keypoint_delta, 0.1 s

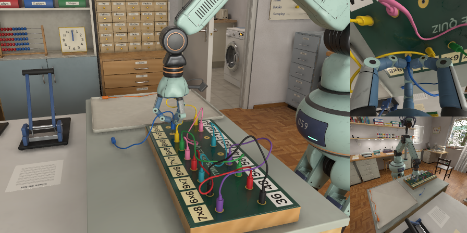R -7 355 851, -1 100 1, -50 0 -86, 8, tips 0 -13 132, 10 6 132, -10 5 132. Base. Camera 436, 0 37 93, 100 0 0

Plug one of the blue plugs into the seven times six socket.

R499504500495501493503500507t500506496i491495493m507496495
